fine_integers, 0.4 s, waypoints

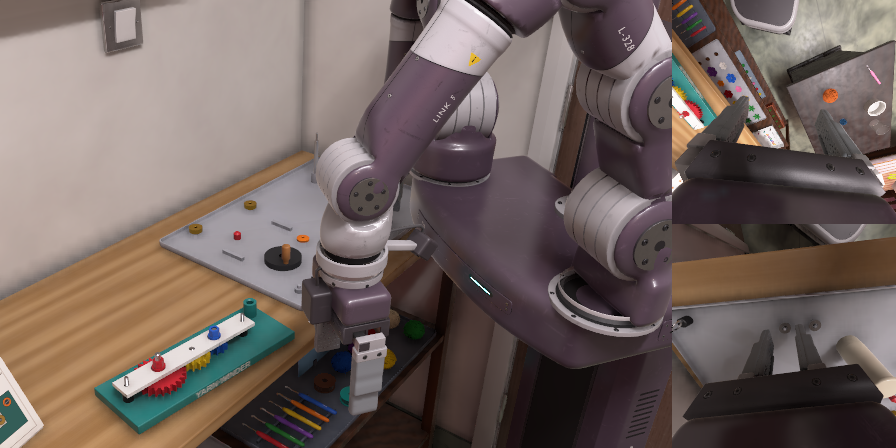R 12 -479 45, 0 0 -100, 77 64 0, 33. L 377 168 233, 0 0 -100, 0 100 0, 94. Base. Camera 623 717 743, -33 -81 -48, -93 36 5
1247,-47903,4539,-13368,-28419,-48,3273,37741,16774,23315,0,-31404,-31,9400,0,0,0

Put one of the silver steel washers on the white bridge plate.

1266,-47692,2353,-13374,-28417,-50,3273,37739,16766,23316,0,-31405,-13,9400,0,-4,4
